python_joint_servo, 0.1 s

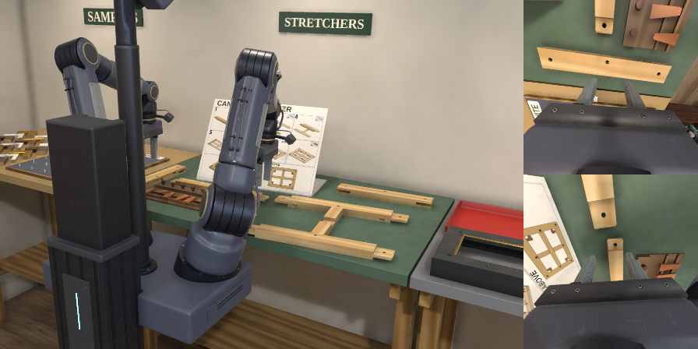R joints -39 32 -23 94 -6 63 108, 455 -76 68, -1 4 -100, -100 -7 0, 55. L joints 2 9 -10 101 -20 67 -91, 402 339 89, 0 0 -100, -100 -5 0, 50. Torso joints 453. Base. Camera -885 -812 560, 84 46 -30, 49 -87 2
right.servo_j([-0.684, 0.556, -0.397, 1.637, -0.097, 1.092, 1.879])
right.gripper.move(0.055)
left.servo_j([0.038, 0.160, -0.167, 1.769, -0.346, 1.161, -1.593])
left.gripper.move(0.050)
torso.move(0.453)
base.move(0.000, 0.000, 0.000)

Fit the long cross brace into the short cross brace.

right.servo_j([-0.786, 0.638, -0.376, 1.584, -0.081, 1.107, 2.011])
